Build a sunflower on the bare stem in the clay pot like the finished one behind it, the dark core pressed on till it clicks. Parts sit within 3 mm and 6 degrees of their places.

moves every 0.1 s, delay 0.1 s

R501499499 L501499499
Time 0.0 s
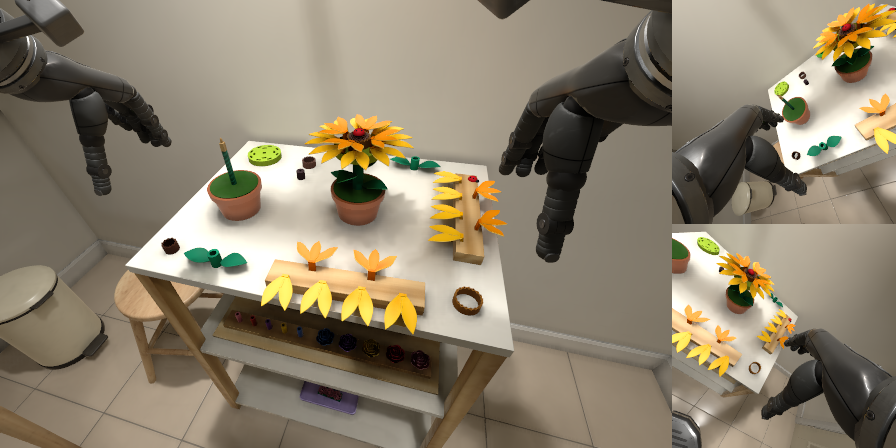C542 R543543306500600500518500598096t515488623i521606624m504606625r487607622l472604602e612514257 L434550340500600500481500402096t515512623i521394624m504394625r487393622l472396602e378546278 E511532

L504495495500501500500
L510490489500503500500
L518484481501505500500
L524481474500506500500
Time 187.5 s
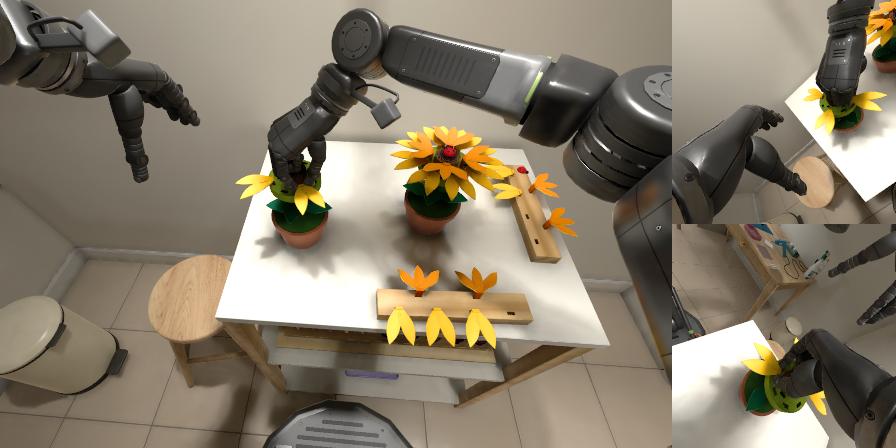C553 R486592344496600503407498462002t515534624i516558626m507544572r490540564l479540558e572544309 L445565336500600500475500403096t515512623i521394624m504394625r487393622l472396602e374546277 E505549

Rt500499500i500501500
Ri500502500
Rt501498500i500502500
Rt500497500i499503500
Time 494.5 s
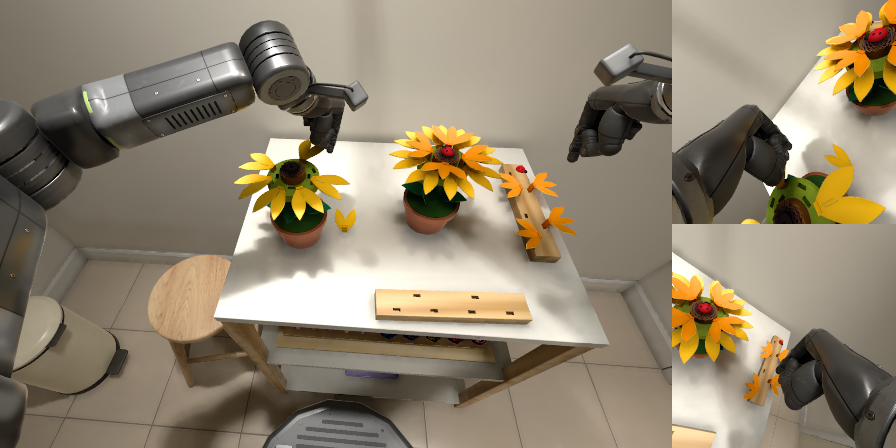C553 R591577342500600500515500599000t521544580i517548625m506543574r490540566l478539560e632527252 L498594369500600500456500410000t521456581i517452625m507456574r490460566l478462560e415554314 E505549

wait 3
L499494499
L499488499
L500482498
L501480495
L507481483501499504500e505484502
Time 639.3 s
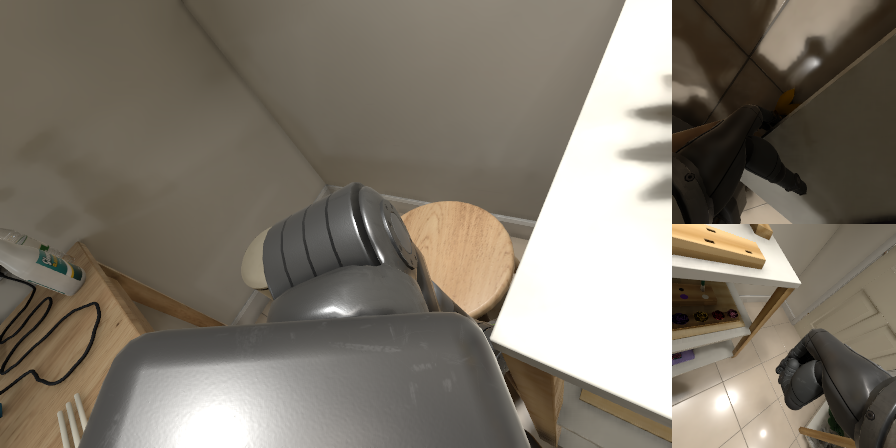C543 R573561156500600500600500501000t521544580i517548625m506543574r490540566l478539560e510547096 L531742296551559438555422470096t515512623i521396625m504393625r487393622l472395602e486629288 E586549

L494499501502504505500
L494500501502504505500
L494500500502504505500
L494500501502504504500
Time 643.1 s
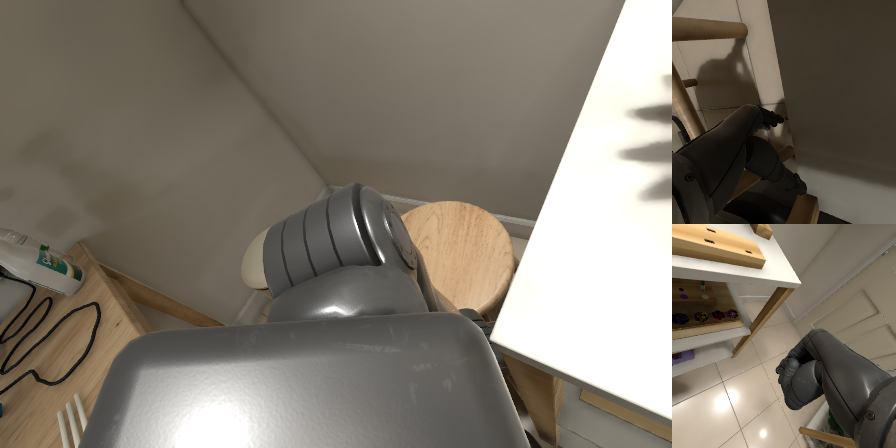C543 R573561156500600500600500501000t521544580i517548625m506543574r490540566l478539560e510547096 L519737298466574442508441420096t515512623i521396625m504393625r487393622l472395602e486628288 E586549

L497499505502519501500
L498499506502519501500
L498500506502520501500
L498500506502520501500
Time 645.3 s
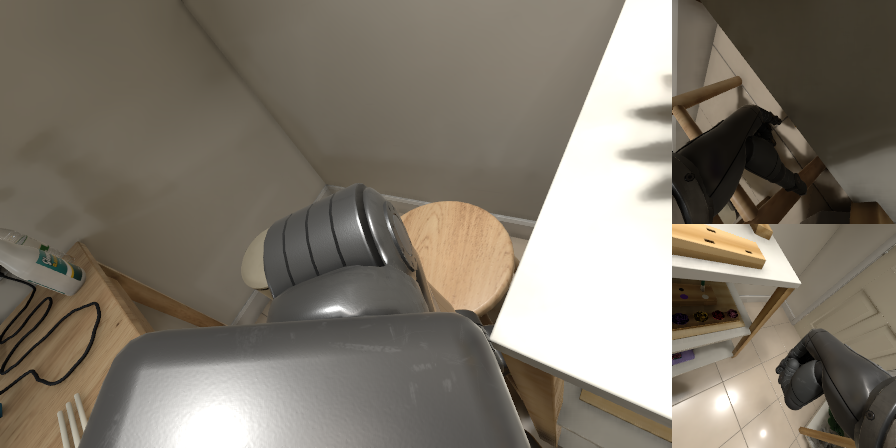C543 R573561156500600500600500501000t521544580i517548625m506543574r490540566l478539560e510547096 L516738304440576475465446423071t515512623i515396624m506456575r490460569l479462562e483629289 E586549

L498506503504499496500m500500499r500500497
L497508504504499495500t500496501i500503501m500501500r500500499
L498507504504499495500m500500499r500499499l500500499
L498507504504499495500t500497500m500500501r500499500l499500500
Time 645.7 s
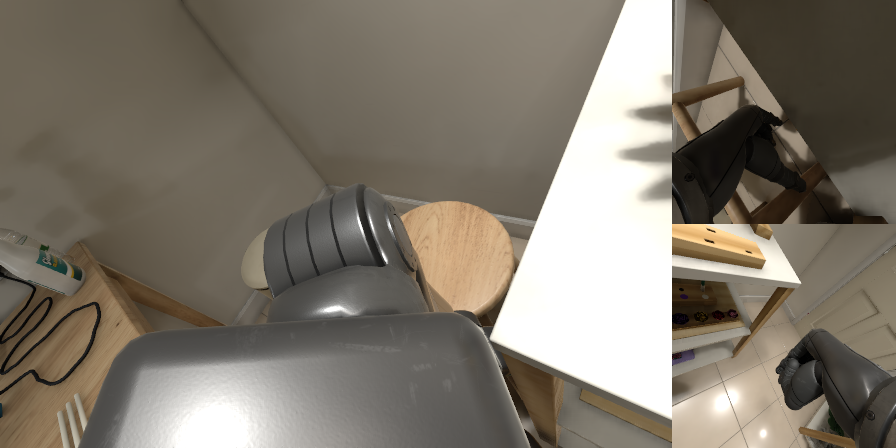C543 R573561156500600500600500501000t521544580i517548625m506543574r490540566l478539560e510547096 L515740306444580477463452421065t515508624i515399625m506457574r490460566l479461560e483629288 E586549

L498507503505499495500t500495500i500503500l500500501
L498507503504499495500t500495500l500500501
L499506503503499494500t500495500i500503500
L499506503503500494500t500495500i500504500
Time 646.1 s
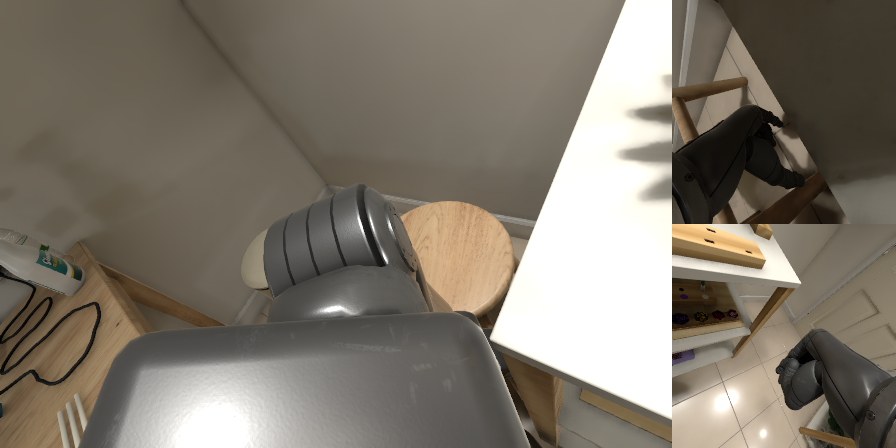C543 R573561156500600500600500501000t521544580i517548625m506543574r490540566l478539560e510547096 L515744307450585482461459417058t515502624i515403626m506456575r490459566l479461560e482629288 E586549

L499506503503500494500t500495500i500504500
L499505502503500494500t500495500i500504500
L499505502503500495500t500495500i500503500
L500504502502500495500t500495500i500504500
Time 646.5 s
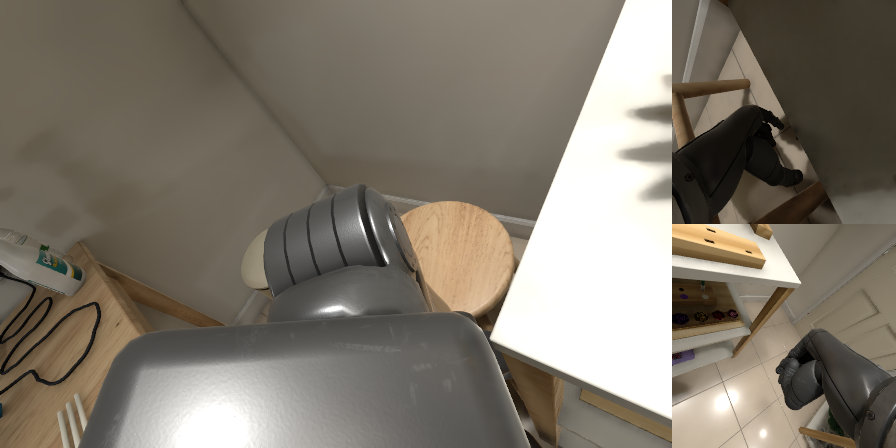C543 R573561156500600500600500501000t521544580i517548625m506543574r490540566l478539560e510547096 L515746309457589485458466416049t515496624i515408626m506456575r490459566l479461560e481629289 E586549

L502504502502500494500t500496500i500506500
L501504502502501494500t500496500i500503500
L501504501501501494500t500496500i500505500
L502503501501501494500t500496500
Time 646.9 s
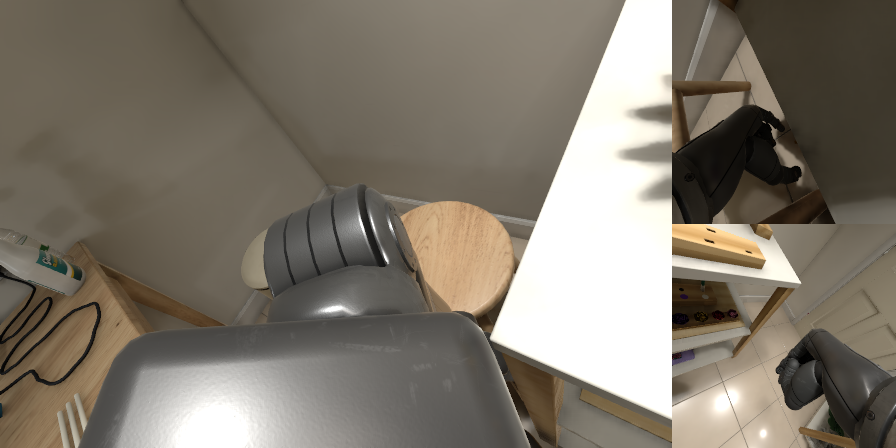C543 R573561156500600500600500501000t521544580i517548625m506543574r490540566l478539560e510547096 L516749309464593488455472415042t515491624i515413626m506456575r490459566l479461560e481629289 E586549

L501503501501502494500t500496500i500506500
L502503501500502495500t500497500
L501502501500502495500t500497500i500504500
L502501500t500497500i500505500
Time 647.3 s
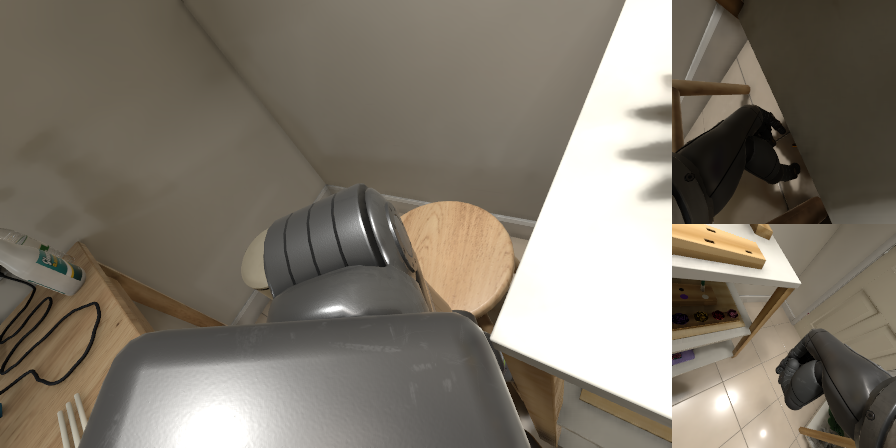C543 R573561156500600500600500501000t521544580i517548625m506543574r490540566l478539560e510547096 L517750310471595489451476416034t515487624i515419626m506456575r490459566l479461560e481629289 E586549

Lt500497500
Lt500499500i500502500m500500499l500500499
Lt500498500i500502500m500500498r500500499
Lt500499500m500500499r500501500
L500499500500500499500t500495499i500507499m500500499r500500499l501500499
L501500500500501498500t499500500i500501500m500500501r500500501l501500500
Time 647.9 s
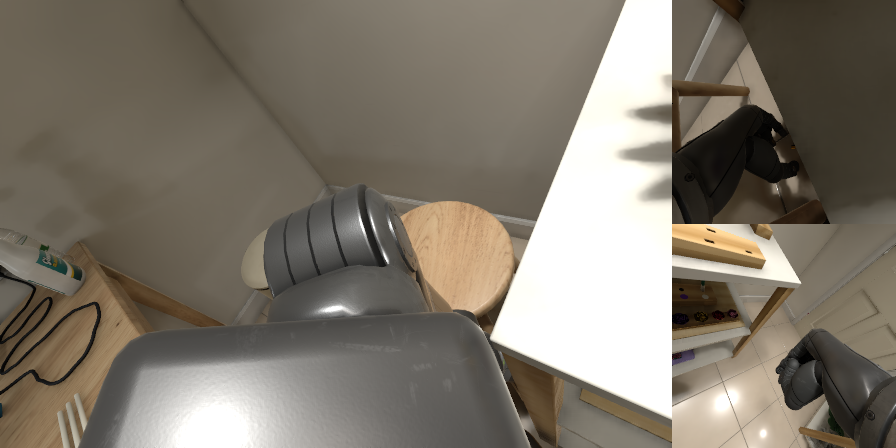C543 R573561156500600500600500501000t521544580i517548625m506543574r490540566l478539560e510547096 L517751310473596490450477416028t515483624i516424626m506456573r490460566l478461559e481629290 E586549

L502501499500502497500t500495499i500505499m500501500r500500499
L503502499500503496500t500499500i500501500m500500501r500500501l500500501
L501502499499502496500t500496500i499504500
L501502499499502496500t500497500
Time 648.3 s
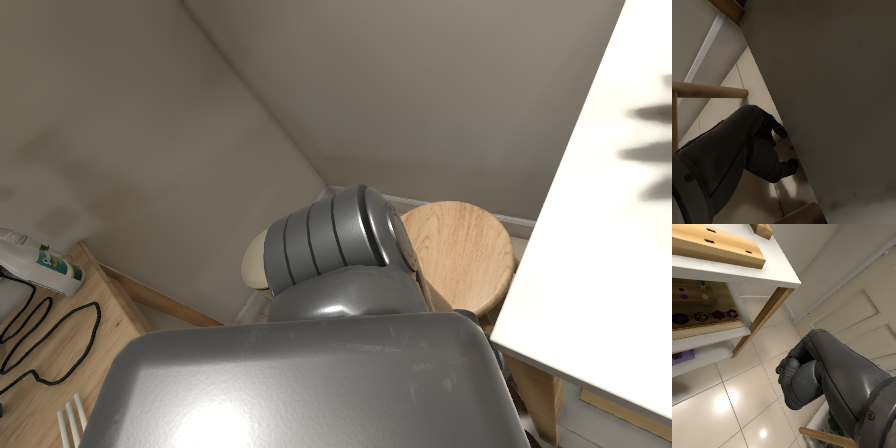C543 R573561156500600500600500501000t521544580i517548625m506543574r490540566l478539560e510547096 L518751309476597491447479418022t515480624i516429625m506457574r490460566l479461559e482629290 E586549

L500501498499502497500t500496500i500504500
L501501497499502497500t500497500
L500502496498502497500t500497501i500505500
L500502496498502497500t500497500
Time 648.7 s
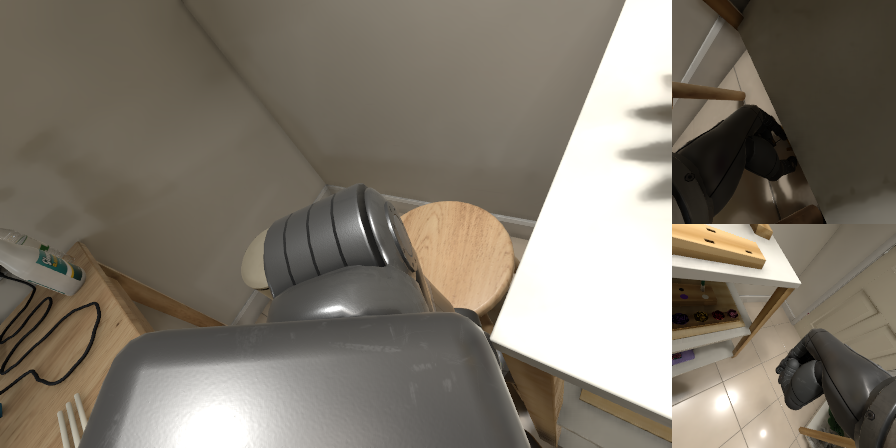C543 R573561156500600500600500501000t521544580i517548625m506543574r490540566l478539560e510547096 L518752309480598490444480420017t515476624i515432625m506457574r490460566l479461560e482629290 E586549

L500501497498502498500t500496500
Li501503499r500500499
L499500499t500494499i501507499m500500498r500500497l500500498
Lt500494498i501507498m500500497
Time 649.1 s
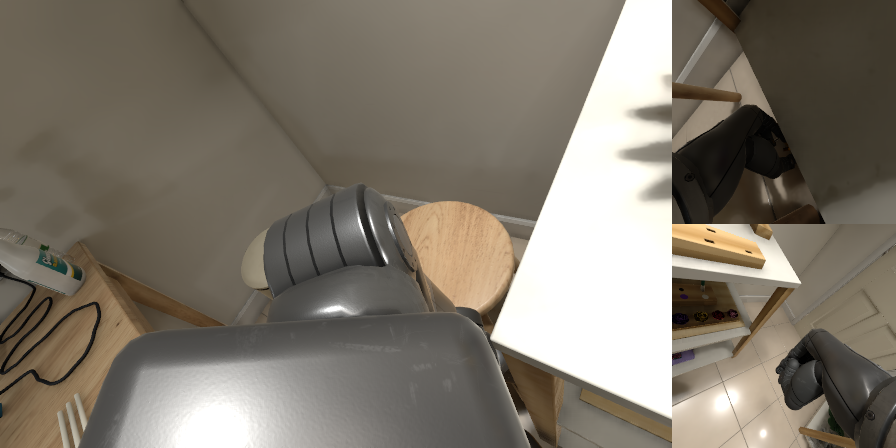C543 R573561156500600500600500500000t521544580i517548625m506543574r490540566l478539560e510547096 L519753307483598488442480421011t515472624i515436625m506456574r490460566l479461560e482629291 E586549

Lt500495499i500505499m500500497r500500497l501500497
Lt499502501i499497501m500500502r500500502l500500501
Li499496501
Lt500498500i500502500m500500501r500500501l500500501
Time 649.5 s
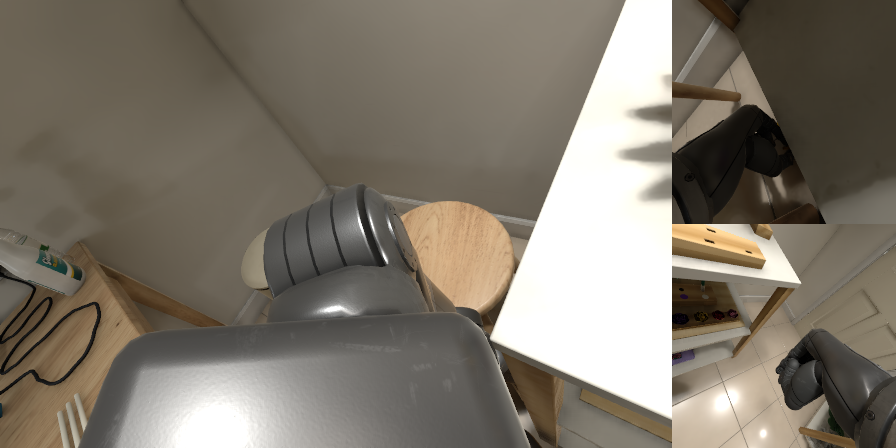C543 R573561156500600500600500501000t521544580i517548625m506543574r490540566l478539560e510547096 L518753307483598488441480421003t515467623i516442624m506457572r490460563l479461557e482629291 E586549

Lt500499500i500499500m500500501r500500501l500500501
Lt501495499i501503499m500500499r500500499l500500499
Lt500499501i500499501m500500501r500500501l500500501
Lt500499500i500499500
Lt500496499i500504499m500500498r500500499l501500499
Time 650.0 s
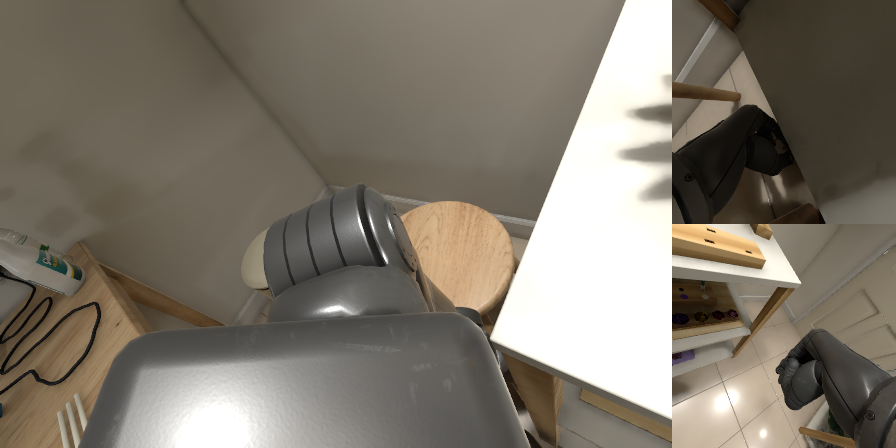C543 R573561156500600500600500501000t521544580i517548625m506543574r490540566l478539560e510547096 L518753307483598488442480421003t515466624i516441625m507457574r491460565l478461559e482629291 E586549

Lt499500500i500499500m499500500r499500500l501500500
Lt500496500i500503500m500500499r500500499l500500499
Lt500495499i500503499m500500497r500500497l500500498
Lt500498501i500501501m500500501r500500501l500500501
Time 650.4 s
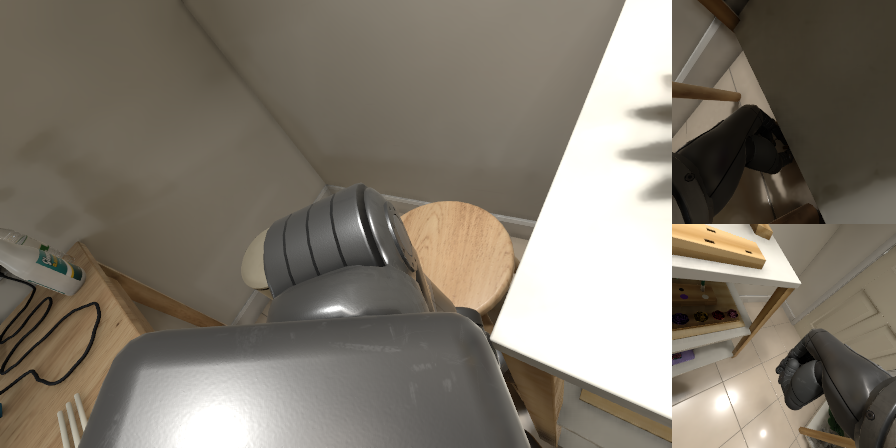C543 R573561156500600500600500501000t521544580i517548625m506543574r490540566l478539560e510547096 L518753307483598488442480421000t515464624i516442625m506457573r490460565l479461559e482629291 E586549

Lt500499500i500499500r500500501l500500501
Lt501496499i501504499m500500499r500499499l500500499
Lt501493498i501506498r500500497
Lm500500497r500500497l501499497
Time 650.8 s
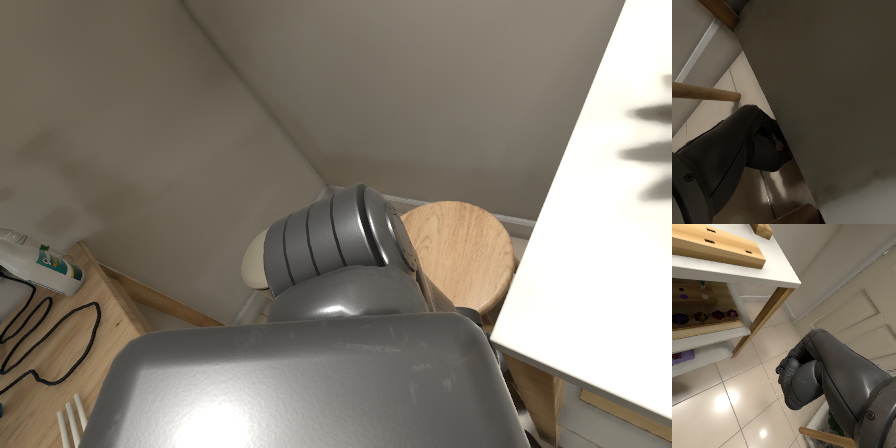C543 R573561156500600500600500501000t521544580i517548625m506543574r490540566l478539560e510547096 L518753307483598488442480421000t515461624i516444624m506456572r490459564l478461558e482629291 E586549

Lm500500497r500500497l501499498
Lm500500497r500500497l501499498
Lt500495498m500500497r500500497l500500498
Lm500500497r500499497l500500498
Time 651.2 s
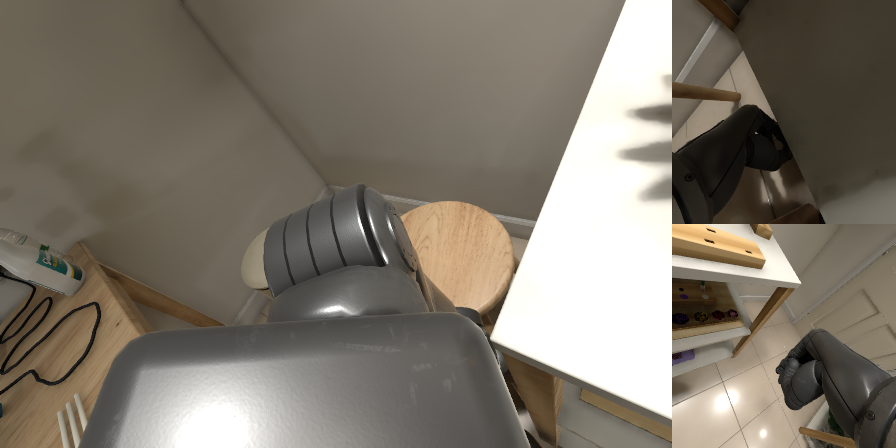C543 R573561156500600500600500501000t521544580i517548625m506543574r490540566l478539560e510547096 L518753307483598488441480421000t516461624i516444624m506456568r490460560l479460555e482629291 E586549

hold
Lm500499497l500499498
hold
Lr499499499
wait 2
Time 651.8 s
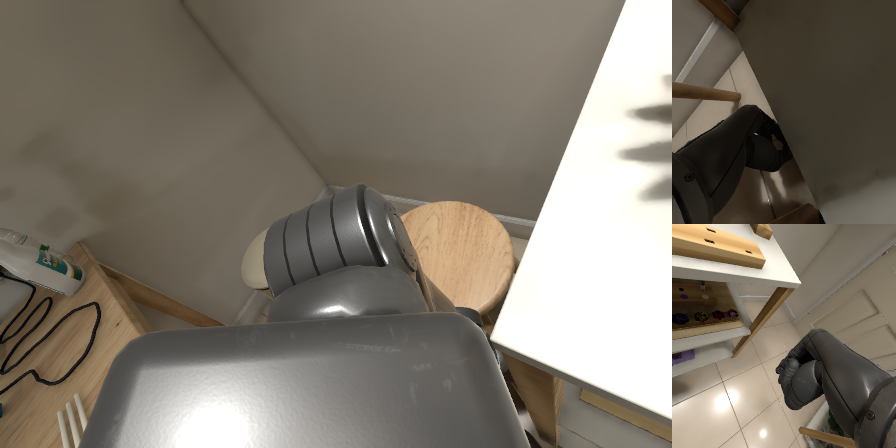C543 R573561156500600500600500501000t521544580i517548625m506543574r490540566l478539560e510547096 L518753307483598488441480421000t515461623i516444624m506455564r490458557l478459552e482629291 E586549

L500497501502497500500
L500494501505494500500
L500493501506493500500
L499492503506493500500
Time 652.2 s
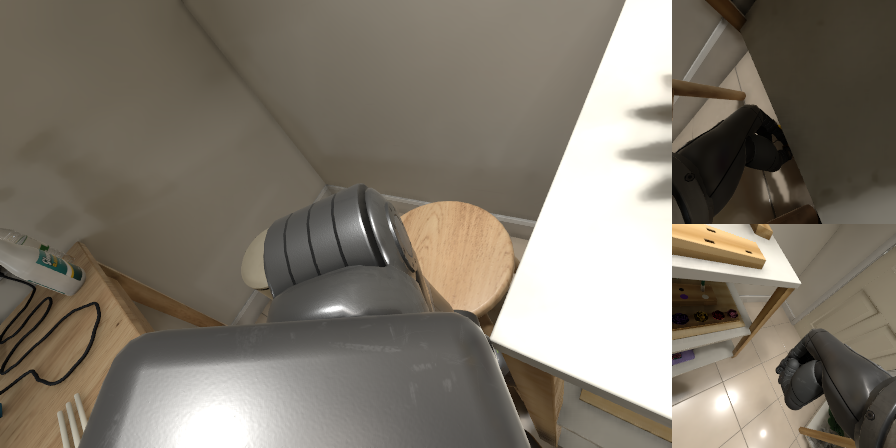C543 R573561156500600500600500501000t521544580i517548625m506543574r490540566l478539560e510547096 L518752308483598491446483418000t515460623i516444624m506455564r490458557l478459552e481629290 E586549

L500492504505494500500
L501492504504494500500
L501493504503495499500
L501493505502495499500
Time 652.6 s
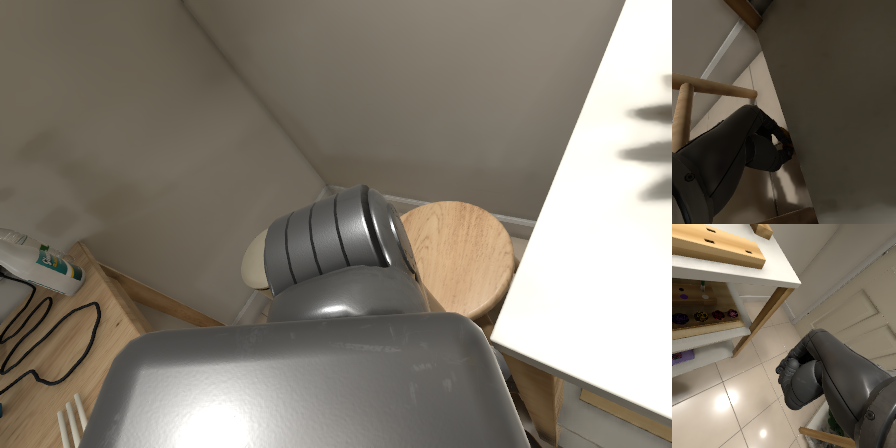C543 R573561156500600500600500500000t521544580i517548625m506543574r490540566l478539560e510547096 L519749309484599497453489412000t515460623i516444624m506455564r490458557l478459552e478629288 E586549

L501494505502495499500
L502495504502496499500
L501497502501497500500
L501498501500499500500
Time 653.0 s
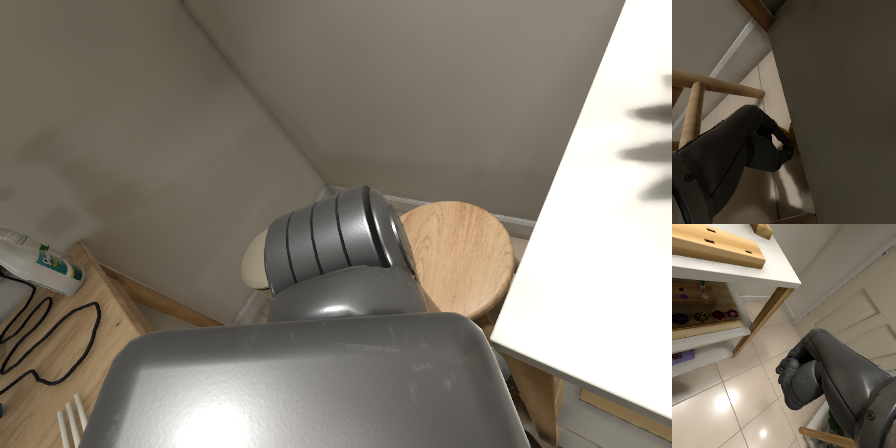C543 R573561156500600500600500501000t521544580i517548625m506543574r490540566l478539560e510547096 L519747311485599498458492409000t515460623i516444624m506455564r490458557l478459552e477629287 E586549

hold
L499499500
hold
hold
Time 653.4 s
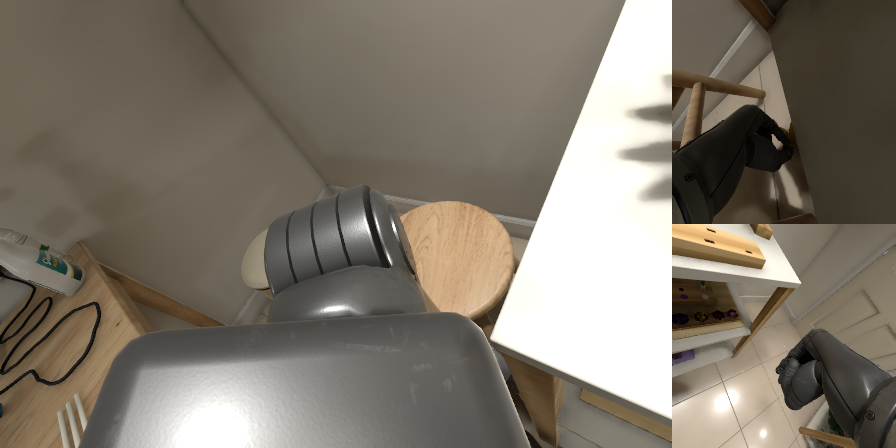C543 R573561156500600500600500501000t521544580i517548625m506543574r490540566l478539560e510547096 L519747311485599498459492409000t515460623i516444624m506455564r490458557l478459552e477629287 E586549

L505495506503501499500
L510490513507502498500
L514484519510502497500
L515481520511501496500
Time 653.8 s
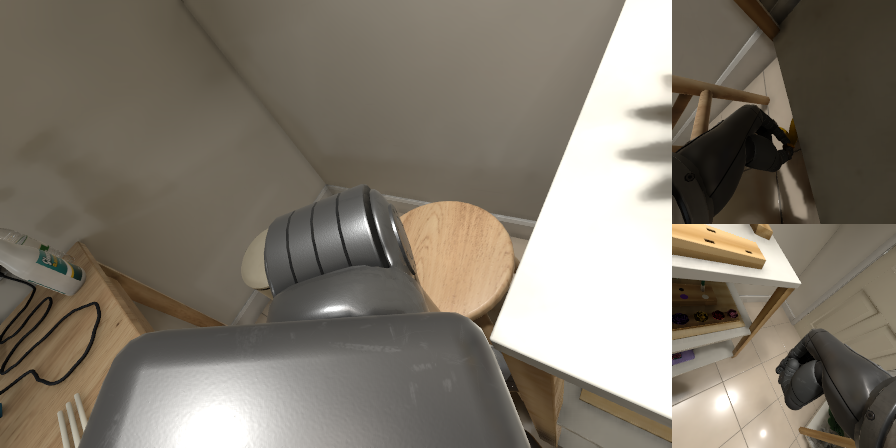C543 R573561156500600500600500501000t521544580i517548625m506543574r490540566l478539560e510547096 L522744315487599505457498410000t515460623i516444624m506455564r490458557l478459552e476629288 E586549

L515479520511499494500
L515477519511498491500
L515478514508496488500t500497499i500505498
L513481508504494485500
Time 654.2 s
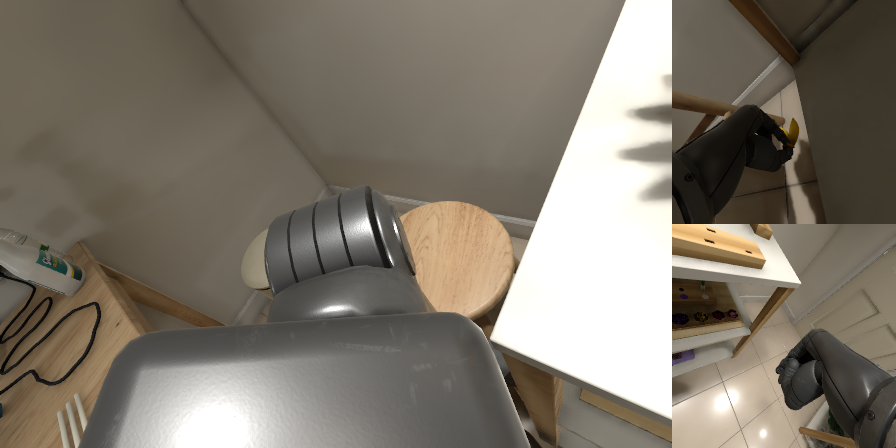C543 R573561156500600500600500501000t521544580i517548625m506543574r490540566l478539560e510547096 L529736323496598520460516410000t515460623i516444624m506455564r490458557l478459552e474629289 E586549

L512484502501493484500
L510487499498493484500
L509490497495494484500
L508491496493494484500
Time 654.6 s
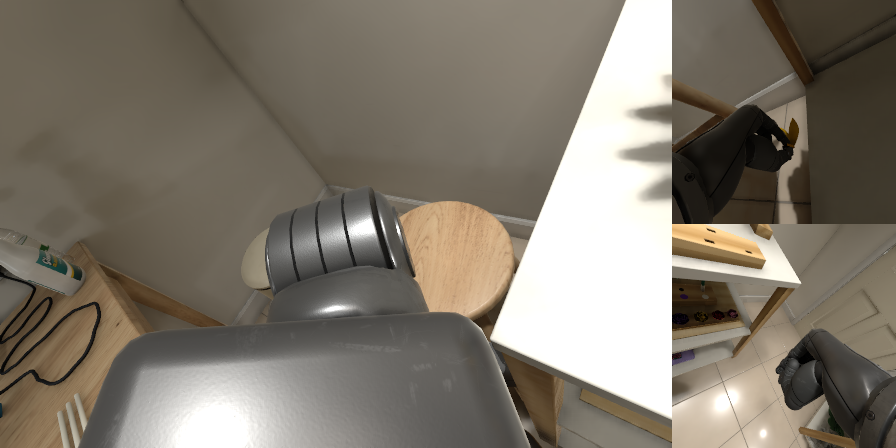C543 R573561156500600500600500501000t521544580i517548625m506543574r490540566l478539560e510547096 L534730324515597520473524407000t515460623i516445624m506455564r490458557l478459552e470629289 E586549

L507493494492494485500
L506494492491494486500
L505495491490495486500
L503495491489495487500
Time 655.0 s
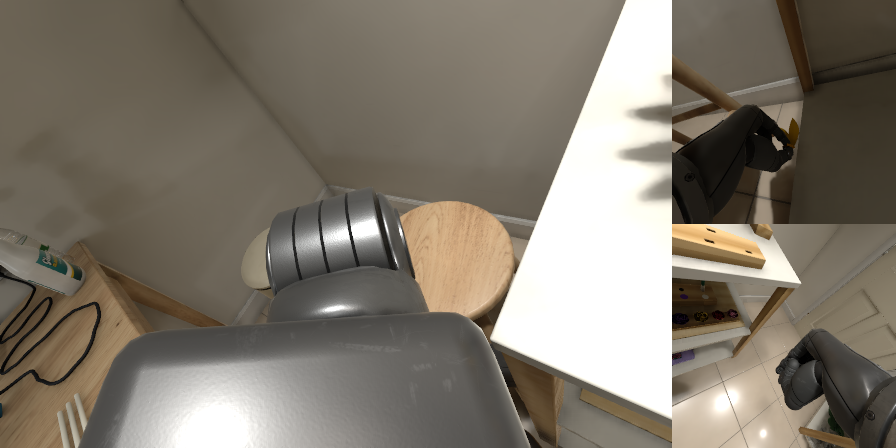C543 R573561156500600500600500501000t521544580i517548625m506543574r490540566l478539560e510547096 L538727321534593511485517403000t515460623i516445624m506455564r490458557l478459552e466628289 E586549

L503495492488494488500
L502495491487494489500
L500495490486495489500
L499495490487496490500
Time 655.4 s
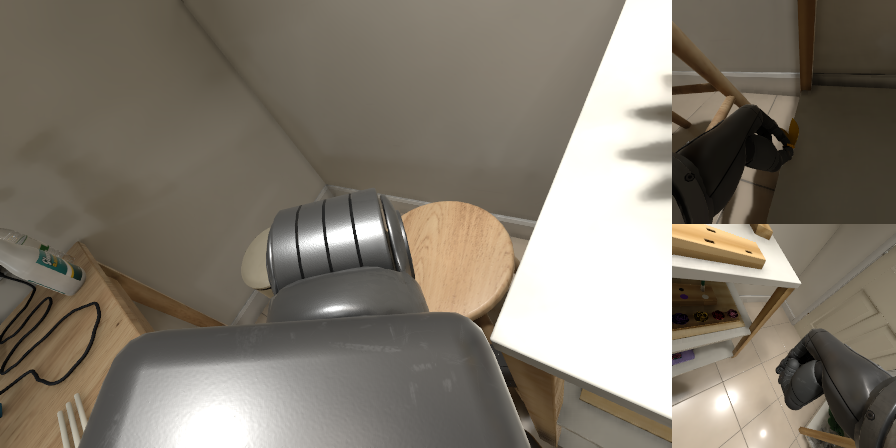C543 R573561156500600500600500501000t521544580i517548625m506543574r490540566l478539560e510547096 L539725317549587499495502400000t515460623i516445624m506455564r490458557l478459552e462628289 E586549

L499496494491497494500
hold
L500499499
hold
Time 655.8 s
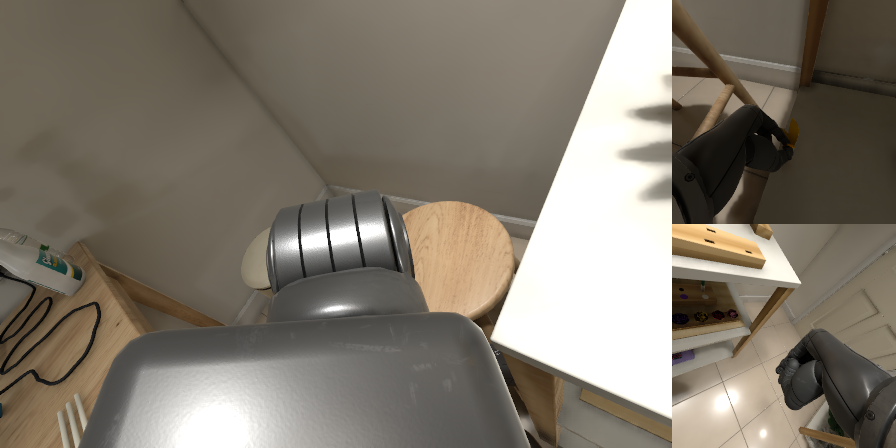C543 R573561156500600500600500501000t521544580i517548625m506543574r490540566l478539560e510547096 L539724314555583492498492400000t515460623i516445624m506455564r490458557l478459552e458627289 E586549

hold
hold
hold
L499500501
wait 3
L498496496495498497500
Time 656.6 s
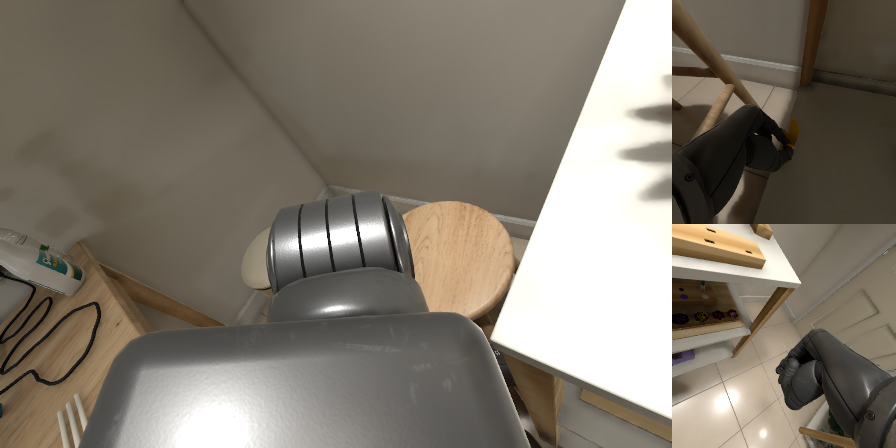C543 R573561156500600500600500501000t521544580i517548625m506543574r490540566l478539560e510547096 L539724314555583492498492400000t515460623i516445624m506455564r490458557l478459552e458627289 E586549

L495491492489495494500
L493488491486493492500
L494486491486493492500
L494484491486493492500
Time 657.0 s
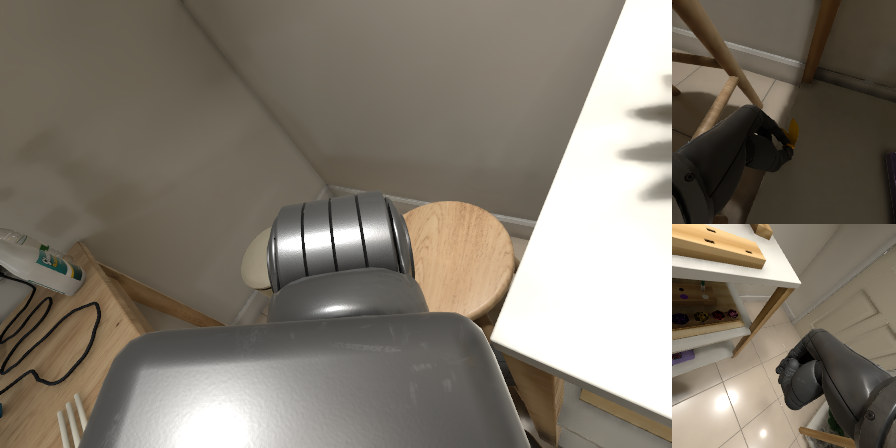C543 R573561156500600500600500501000t521544580i517548625m506543574r490540566l478539560e510547096 L538721312561578486503480402000t515460623i516445624m506455564r490458557l478459552e453626288 E586549

L493482491487492492500
L492480491487491493500
L492478490487490494500e479491504
L491475491487490495500
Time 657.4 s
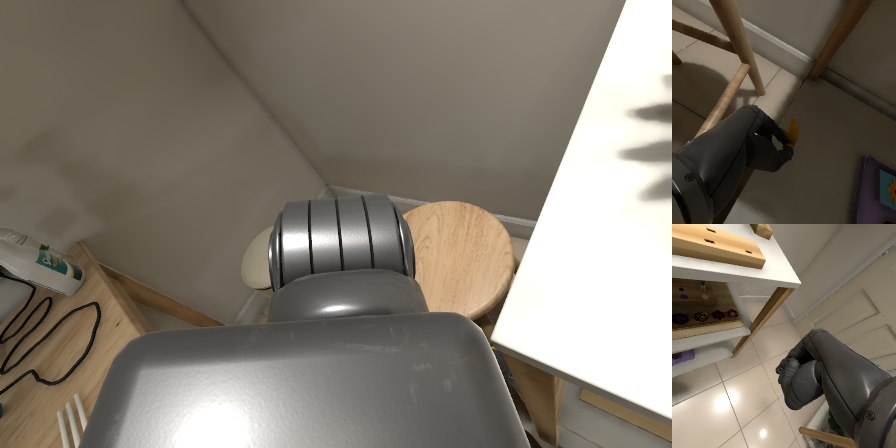C543 R573561156500600500600500501000t521544580i517548625m506543574r490540566l478539560e510547096 L536714308571568479510461408000t515460623i516445624m506455564r490458557l478459552e445623287 E586549

L491473491487490495500
L491470491487491496500
L492469491488491497500
L493472491489493499500e483489507
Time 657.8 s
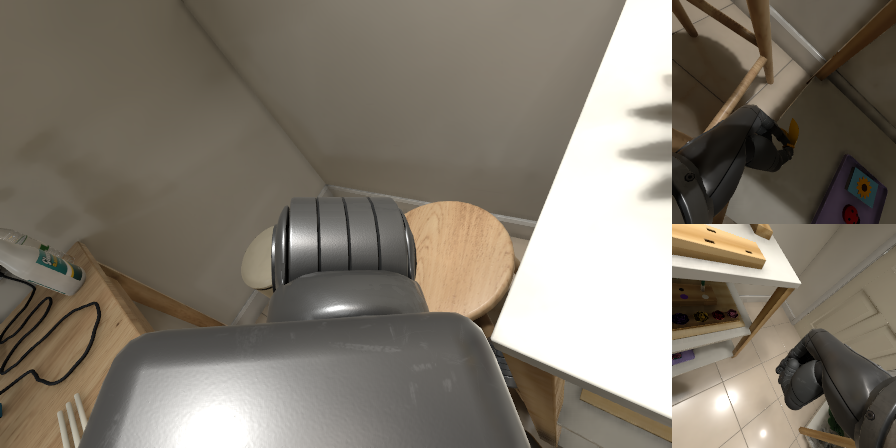C543 R573561156500600500600500501000t521544580i517548625m506543574r490540566l478539560e510547096 L532703304578559479520445419000t515460623i516445624m506455564r490458557l478459552e435618289 E586549

L494478492491494499500e487491507
L496487496e493495505
L498495499498499500500e497498501
L500499500
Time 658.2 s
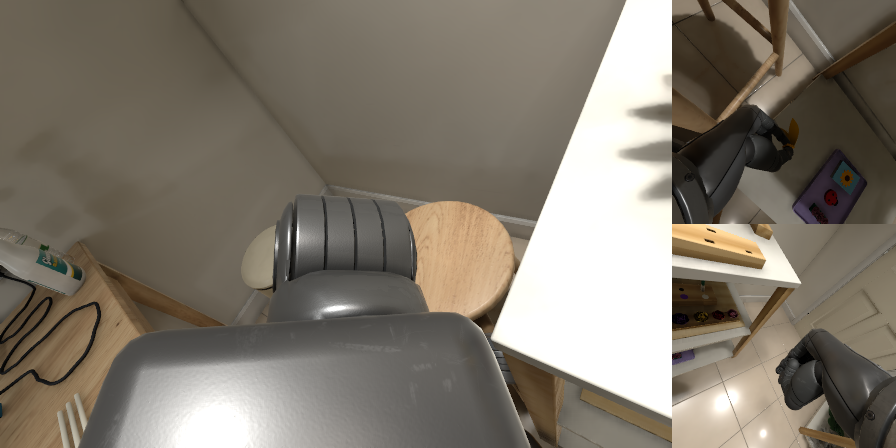C543 R573561156500600500600500501000t521544580i517548625m506543574r490540566l478539560e511547096 L530694301580556478526435428000t515460623i516445624m506455564r490458557l478459552e429614291 E586549

hold
hold
L497492497497497500500
L493484494493494502500
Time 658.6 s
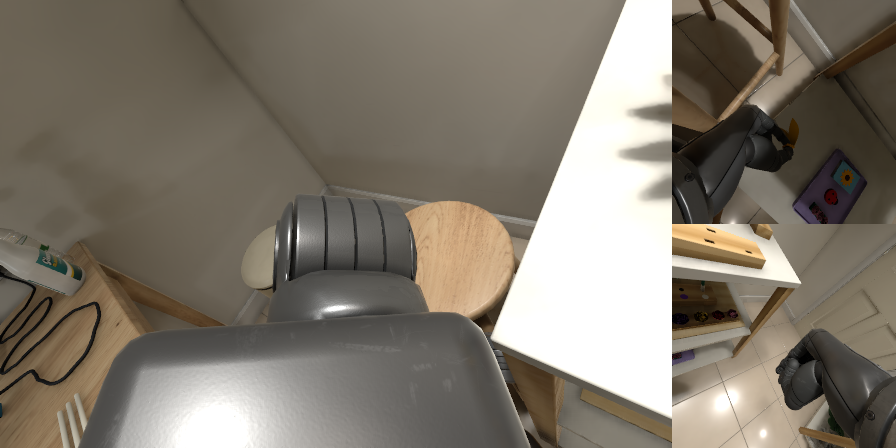C543 R573561156500600500600500501000t521544580i517548625m506543574r490540566l478539560e511547096 L530693301580556478526435429000t515460623i516445624m506455564r490458557l478459552e429614291 E586549

L488479491489491504500
L484478489487491505500e487489504
L481479485487492507500e487489503
L479481483488494508500e488489501
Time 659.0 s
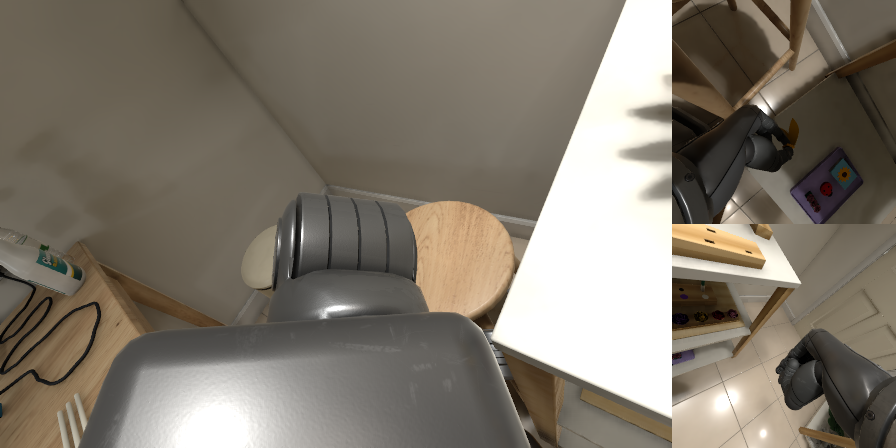C543 R573561156500600500600500501000t521544580i517548625m506543574r490540566l478539560e511547096 L526686297580557479536428441000t515460623i516445624m506455564r490458557l478459552e425611291 E586549

L477483481490495510500e488490498
L475484482492497511500
L473485485495498512500
L471486488497499512500
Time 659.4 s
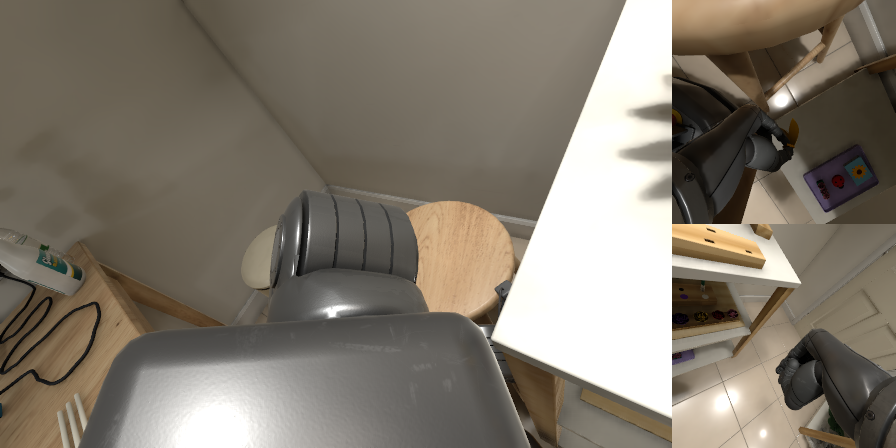C543 R573561156500600500600500501000t521544580i517548625m506543574r490540566l478539560e511547096 L516679290573564477550426455000t515460623i516445624m506455564r490458557l478459552e420606290 E586549

L470488492500500513500e490490495
L469490495503500513500e491490496
L468491501505500513500
L468492505507499513500
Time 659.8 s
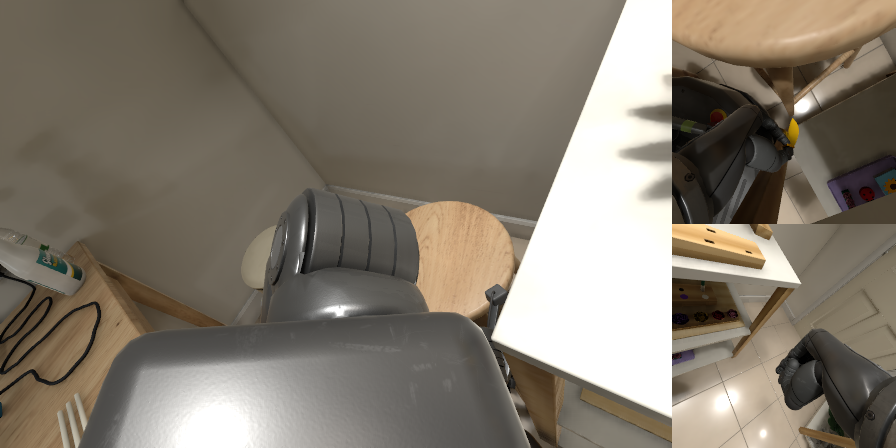C543 R573561156500600500600500501000t521544580i517548625m506543574r490540566l478539560e511547096 L504675286560576477563436456000t515460623i516445624m506455564r490458557l478459552e416602288 E586549

L469493507507499513500
L469493506507500513500e493492495
L472494503505500512500e495494498
L477496501504500510500
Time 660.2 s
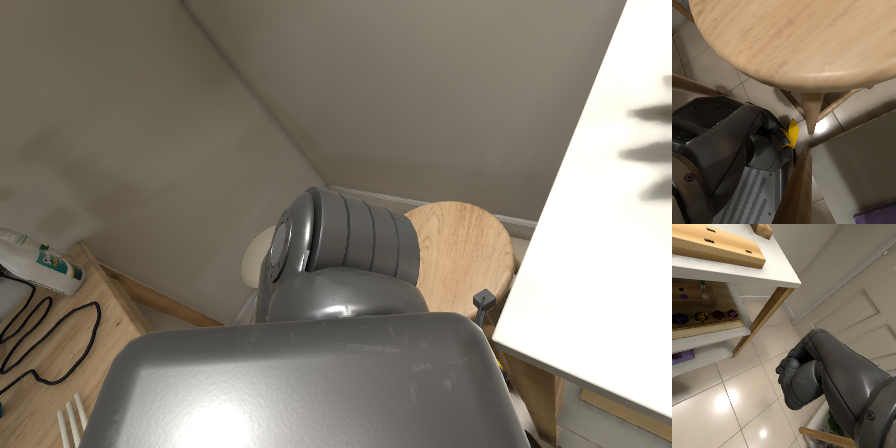C543 R573561156500600500600500500000t521544580i517548625m506543574r490540566l478539560e511547096 L490672289546588485574453451000t515460623i516445624m506455564r490458557l478459552e412598285 E586549

L487498500
L495499500
hold
hold
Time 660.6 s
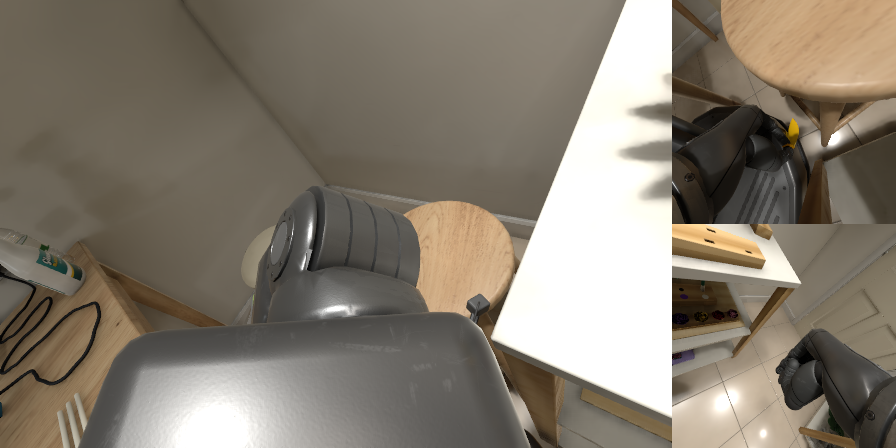C543 R573561156500600500600500500000t521544580i517548625m506543574r490540566l478539560e511547096 L484671289538592488577462449000t515460623i516445624m506455564r490458557l478459552e411596284 E586549

B501496502
B503487508
B504479514
B504480513
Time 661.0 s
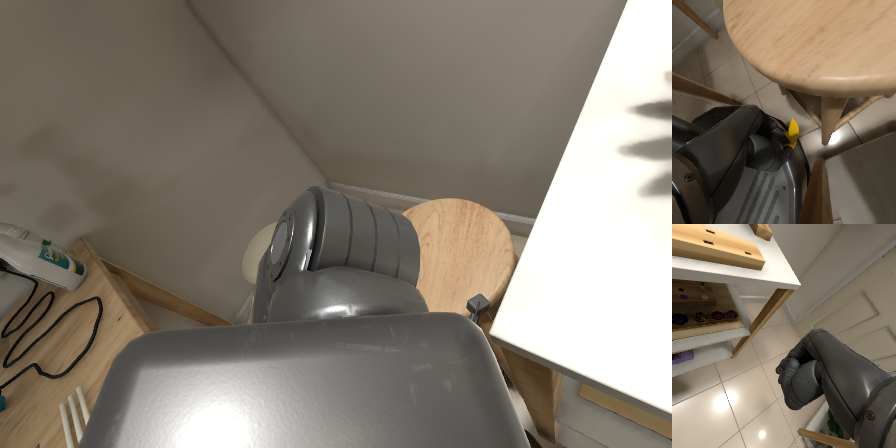C543 R573560156500600500600500501000t521544580i517548625m506543574r490540566l478539560e510547096 L484671288538592488577462450000t515460623i516445624m506455564r490458557l478459552e411596285 E586549

B502488508
B499488509
B495477518
B493462529
